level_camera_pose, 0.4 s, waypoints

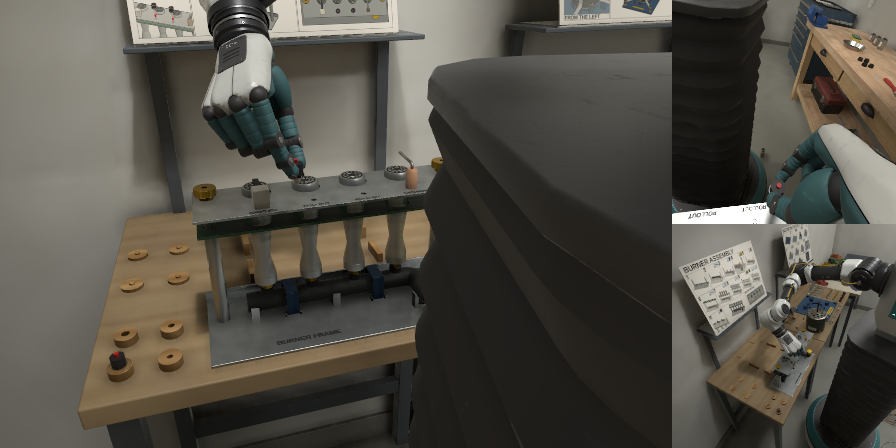R -49 163 483, 38 92 -8, -20 0 -98, 4, tips 16 32 124, 16 58 125, 7 45 63, -11 43 56, -22 41 51. Base. Camera 393, -1 44 90, 100 2 0
R488541371538592492480500402004t500500500i500500500m500500500r500500500l500500500 B500500500

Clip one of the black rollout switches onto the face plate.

R488541371538592492480500402000t502514496i502488495 B499503402
